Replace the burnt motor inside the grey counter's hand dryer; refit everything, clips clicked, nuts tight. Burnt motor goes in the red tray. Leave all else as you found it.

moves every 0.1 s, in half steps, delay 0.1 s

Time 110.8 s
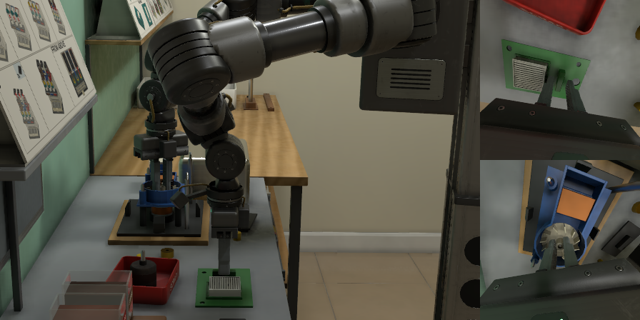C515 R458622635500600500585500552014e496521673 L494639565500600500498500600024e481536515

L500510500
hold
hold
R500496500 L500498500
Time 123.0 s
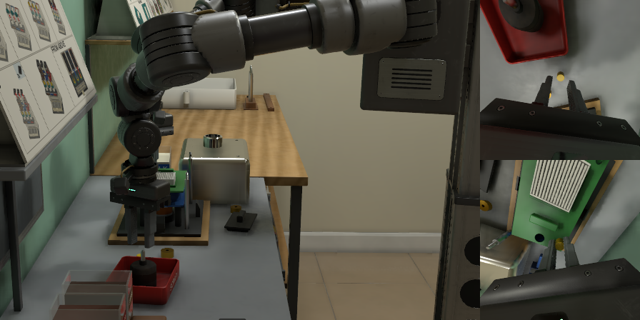C515 R448616655500600500421500439016e496520685 L452633583500600500412500548030e473533536

hold
hold
hold
hold
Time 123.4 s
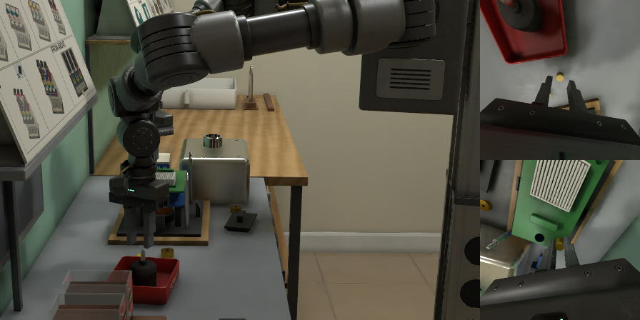C515 R448616655500600500421500439016e495520685 L452633583500600500412500548030e473532536

L502516502
L504532502
L504540502
L502536500
L500528502
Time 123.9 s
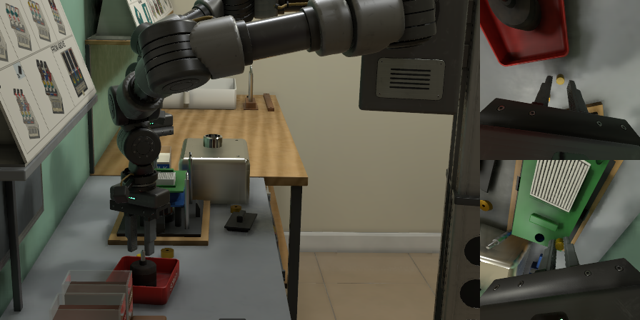C515 R448616655500600500421500439016e496520685 L452639584500600500412500548030e474537538

R500496500500500500514 L502520500500500500478
hold
L502502500
hold
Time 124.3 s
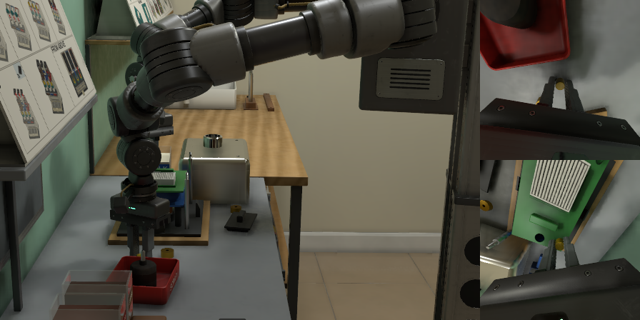C515 R448616655500600500421500439023e496520685 L452642584500600500412500548016e474539538

hold
hold
R502498500e500492500 L500496500
R502480500e500476502 L500476502
R502458504500500500509e500464512 L498450508
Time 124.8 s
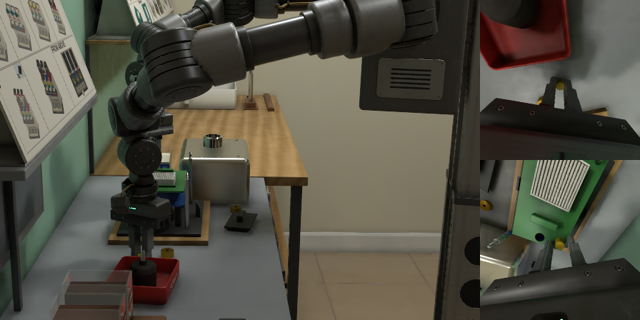C515 R448615655500600500421500439030e495518685 L453642584500600500412500548016e474538538

R513440520500492500500 L497422530500502500500e488450512
R529436543500480500519 L496410554e485442532
R542446571500468500500 L492406580500504500500e484440556
R554470588500460500510 L491414592500504500500e486450572
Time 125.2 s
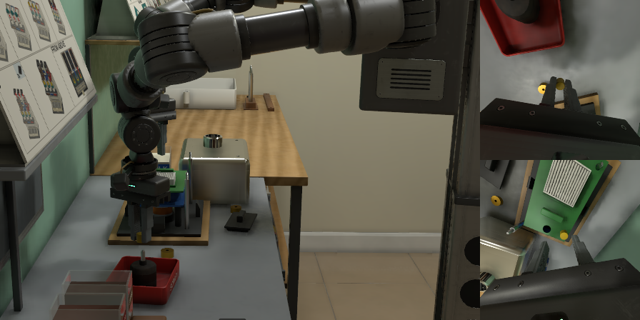C515 R451604660499600500426500433049e497507697 L452627590500600500413500549016e472527543

R561490596500454498500 L491422600500506500500e492450582
R561498596500450498510 L489424600500506500500e495436594
R561500596500446498500 L489424600e501438598
R561502596500444500500 L491430596500504500500e507444594
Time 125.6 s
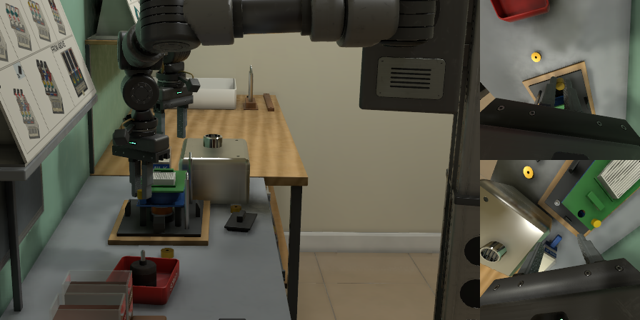C515 R462602678500600500450500413069e503501716 L450612609500600500415500552016e471516560

R561502598500446500500e547488595 L494474578500504500500e512476582
R561502596500450500500e551498596 L495520552
R559502594500456498500e555510594 L497542524
R557504590500460498500e559516590 L498532508
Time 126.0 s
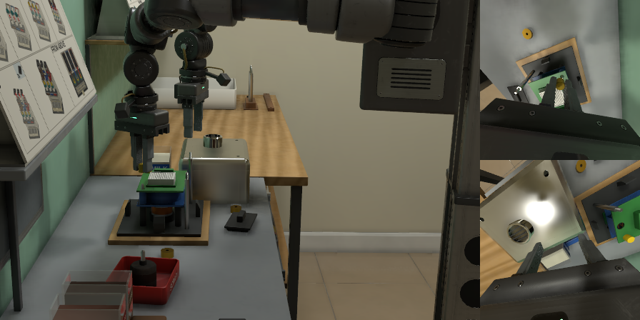C515 R475602697499600500484500401069e514500735 L449608623500600500416500554016e472515573

R546502573500470498500 L498514500
R536500553500482500500
R519500529500492500500
R508500510
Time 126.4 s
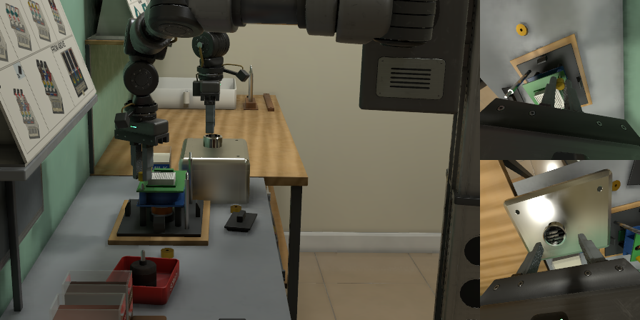C515 R483603710500600500502500400069e522501746 L449611624500600500416500554016e472517573

hold
hold
hold
L502510500
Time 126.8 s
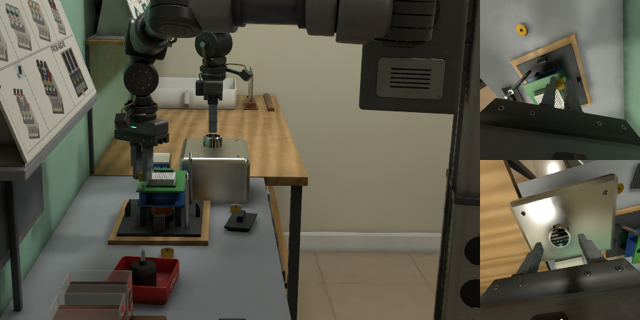C515 R483603711500600500502500400069e522501746 L448611623500600500416500554016e472517573

L502520502
R500500500 L502526500
L500524500
L500522500
